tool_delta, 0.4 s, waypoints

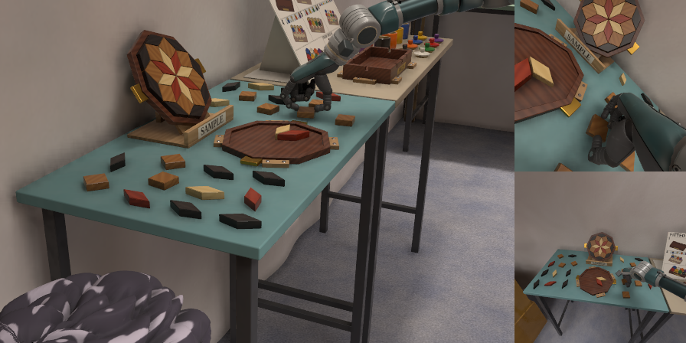R 114 468 1447, 0 100 0, -98 0 21, 20, tips 17 22 107, 17 70 108, 6 44 70, -10 41 62, -21 39 56. Base. Camera 479, 0 39 92, 100 -1 0

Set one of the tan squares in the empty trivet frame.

R546498468501501493485t500505499i501493498m500500496r500500496l500500497
